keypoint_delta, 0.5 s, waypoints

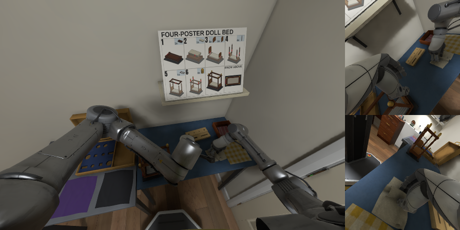R 302 769 391, 0 100 0, -98 0 -20, 17, tips 17 37 132, 25 70 134, 7 71 133, -11 44 63. L 77 551 284, 0 100 0, -13 0 -99, 32, tips 15 -27 134, 25 -74 136, 7 -74 135, -11 -43 71. Base. Head -4 45. Camera 784, 0 71 71, 100 0 0

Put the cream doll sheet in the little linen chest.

R506503501510501501492501498t499493502i501502501m500501503r500499508 L500500501500501495501501504t500500500i500500500m500500500r500500500 B500500500
